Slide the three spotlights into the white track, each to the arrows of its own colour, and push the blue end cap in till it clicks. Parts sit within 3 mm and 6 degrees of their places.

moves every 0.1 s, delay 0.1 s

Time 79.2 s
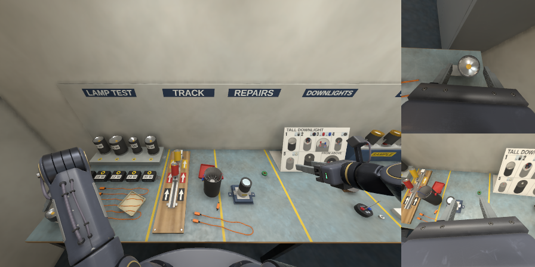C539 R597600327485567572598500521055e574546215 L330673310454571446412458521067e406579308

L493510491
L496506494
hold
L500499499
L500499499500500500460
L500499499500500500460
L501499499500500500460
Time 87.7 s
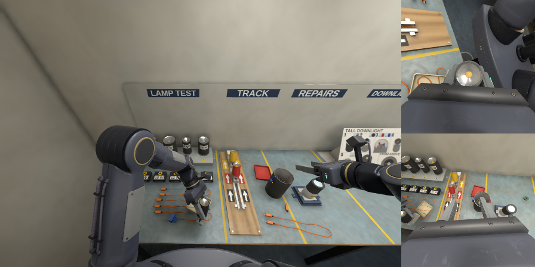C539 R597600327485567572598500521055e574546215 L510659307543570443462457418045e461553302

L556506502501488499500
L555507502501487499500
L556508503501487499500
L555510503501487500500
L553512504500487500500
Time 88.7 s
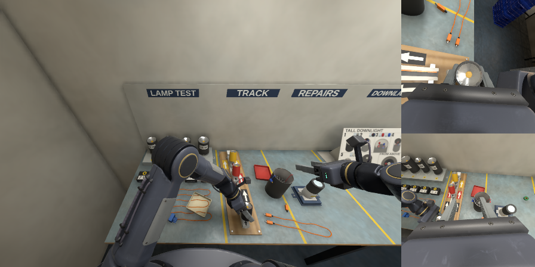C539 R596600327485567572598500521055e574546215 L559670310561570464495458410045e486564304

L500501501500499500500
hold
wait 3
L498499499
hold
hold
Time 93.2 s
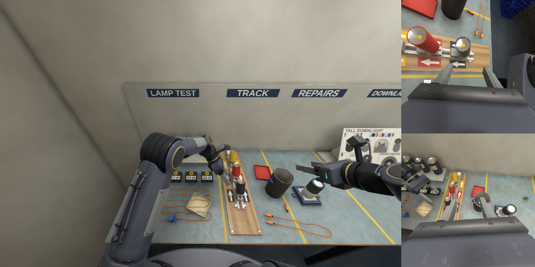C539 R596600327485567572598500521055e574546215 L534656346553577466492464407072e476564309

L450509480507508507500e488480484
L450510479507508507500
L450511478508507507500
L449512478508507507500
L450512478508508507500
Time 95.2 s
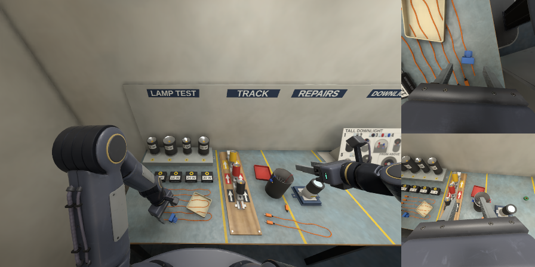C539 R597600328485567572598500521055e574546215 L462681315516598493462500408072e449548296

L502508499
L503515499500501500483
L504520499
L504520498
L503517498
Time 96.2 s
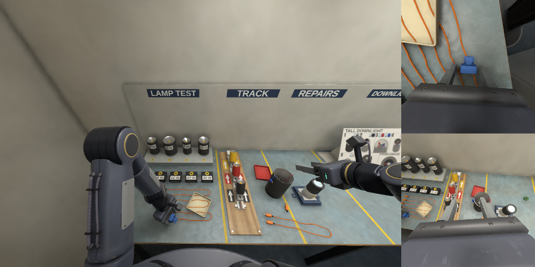C539 R597600327485567572598500521055e574546215 L465693315516598493461500408055e448558308

hold
L500499500500500501460
L500499500500500501460
L500499499500500500460
L499500499500500499460
L499500499500500500464
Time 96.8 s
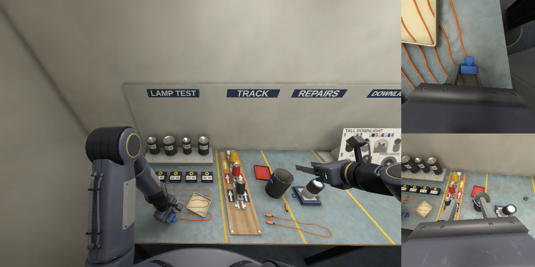C539 R597601327485567572598500521055e574546215 L465693315515599493461500408036e449558308

hold
L500495499
L500486499
L500479499
L500477499
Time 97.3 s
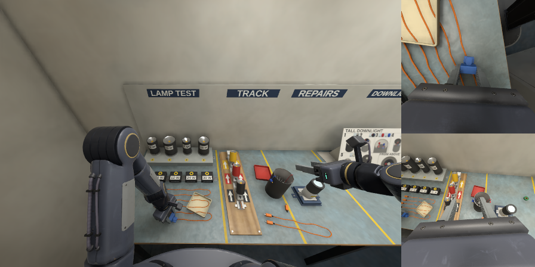C539 R597601327485567572598500521055e574546215 L465691315515599493461499408035e450556305

L500480499
L499487499
L499492499
hold
hold
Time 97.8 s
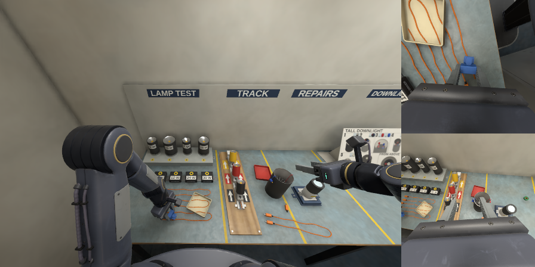C539 R597600328485567572598500521055e574546215 L465682315515599493461500408035e452549297

hold
L500500500
L501499500
L505495499500496498500
L510490499499491496500
L519490498499487494500
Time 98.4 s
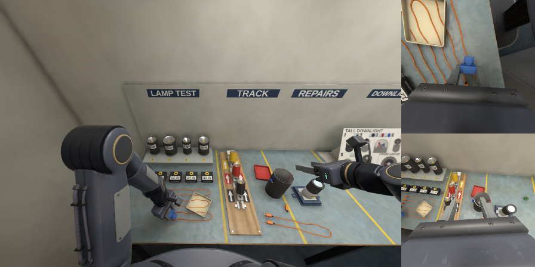C539 R597600327485567572598500521055e574546215 L466681315516598493463500407035e451548296

L527492499499484493500
L531494499499482492500
L532496499499482492500
L531497499500482493500
L531498499500482493500
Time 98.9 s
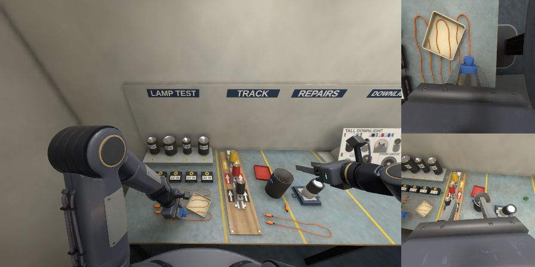C539 R597600328485567572598500521055e574546215 L480677315530595498491501400035e450547294

L531498500501482493500
L532499500501482494500
L531499500501482495500
L531500500501482496500
L530499500501481497500
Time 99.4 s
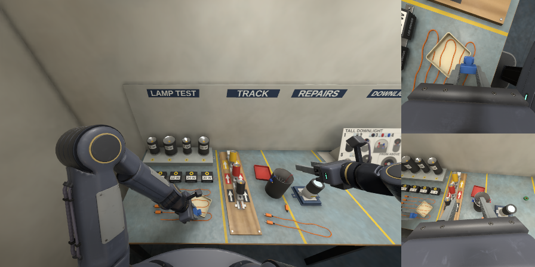C539 R597600328485567572598500521055e574546215 L497677315538592511525501403035e444552300

L531499500501481497500
L532499500501481497500
L532500501501481499500
L531500501500481500500
L530501499500481501500
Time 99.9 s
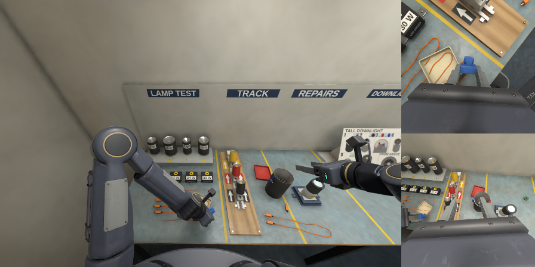C539 R597600327485567572598500521055e574546215 L514677315535590525558500418035e447562312

L529502499499482501500
L529502499498482502500
L529502498497482502500
L529502498496482502500
L528502498495482502500
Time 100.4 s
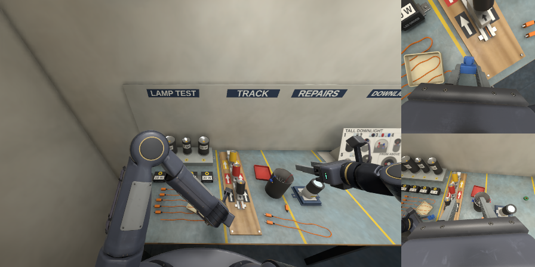C539 R597601327485567572598500521055e574546215 L530678315522592533582500443035e467567314

L527503498495482503500
L527504497494482502500
L527504497494482502500
L527506498493482501500
L526508499493483501500
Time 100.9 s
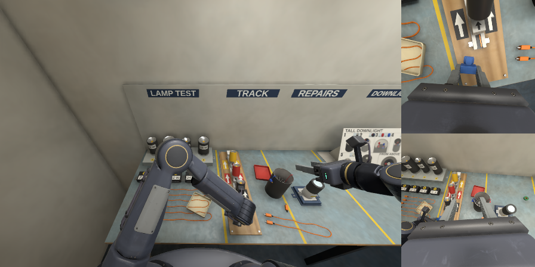C539 R596601328485567572598500521055e574546215 L545681315507596528597500474035e483574314

L520510500494486501500
L513510500496489500500
L507508500497492499500
L502506500498495500500
hold
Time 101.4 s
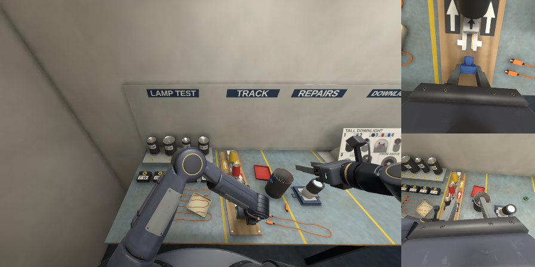C539 R596601327485567572598500521055e574546215 L555686315501598519600500498035e491583315

hold
hold
L499504501
L499508503
L499508504
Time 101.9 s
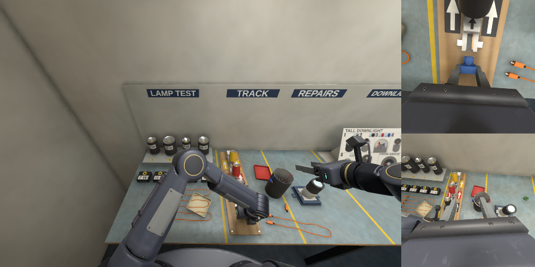C539 R596601328485567572598500521055e574546215 L555688315500598518600500500035e492584315

L499505506
L499502508
L499500510
L499500511
L499500511
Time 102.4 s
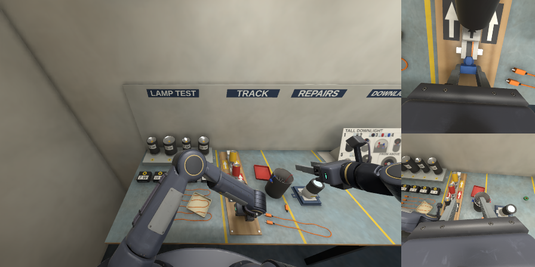C539 R596601328485567572598500521055e574546215 L555690320500598518600500500035e491587317

L499499510
L499499510
L499499511
L499500515
L500500517
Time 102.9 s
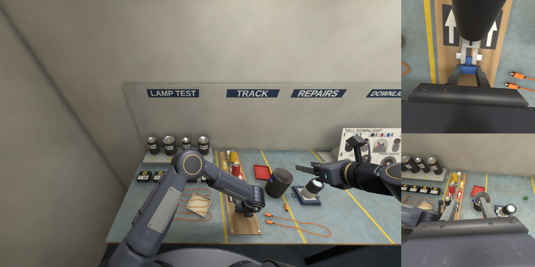C539 R596600328485567573598500521055e574546216 L555690323500599516600500499035e490588319

L500499519
L500499519
L500499520
hold
hold
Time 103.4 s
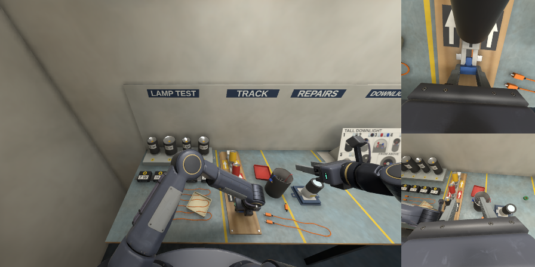C539 R597600328485567573598500521055e574546216 L555690324499599514600501500035e490589320

L500499513
L500499507
L500499503
L499500500
L499500498
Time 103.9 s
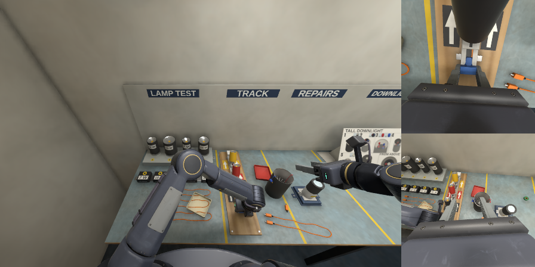C539 R596601328485567572598500521055e574546215 L555690323500599515600500500035e490588318

L499500497
hold
hold
L499499497501500500523
hold
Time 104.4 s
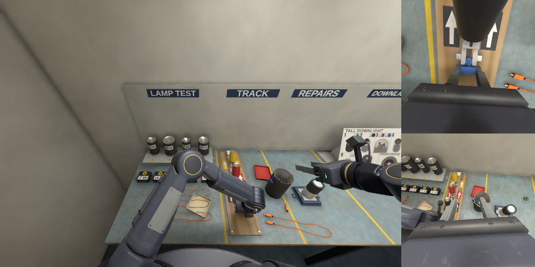C539 R596601327485567572598500521055e574546215 L555690322500599517600500500035e490588318

hold
hold
L500499498
hold
L499493499
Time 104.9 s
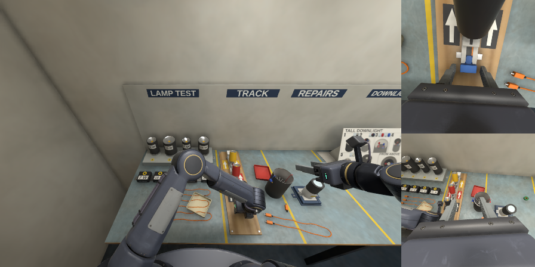C539 R596600327485567572598500521055e574546215 L555690322500598518600500500058e491587317

L499481497
L499468495
L500458493
L499453488e487477493
L499454481
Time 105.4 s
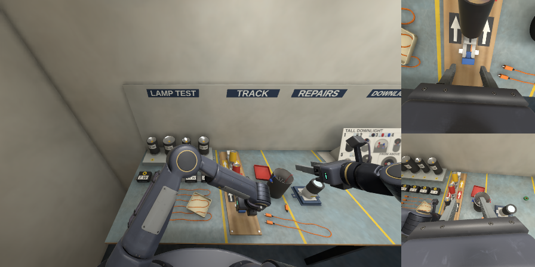C539 R596601327485567572598500521055e574546215 L555675320500598518600500500058e488580315

L499457476
L499458473
L499463474
L499468478
L499477484
